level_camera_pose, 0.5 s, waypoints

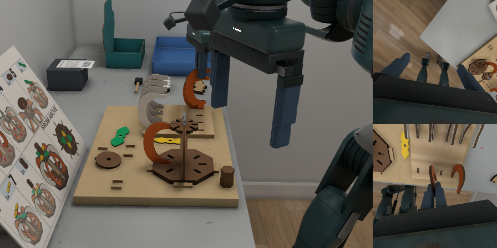R 47 393 1102, -1 100 0, -34 0 94, 5. L 78 225 484, 0 100 0, -50 0 87, 110. Base. Camera 563, 1 44 90, 100 -2 0
R512598525499600500466500594005 L520556371500600500450500587110 B500500500

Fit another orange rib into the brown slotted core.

R514595503499600499400499506000
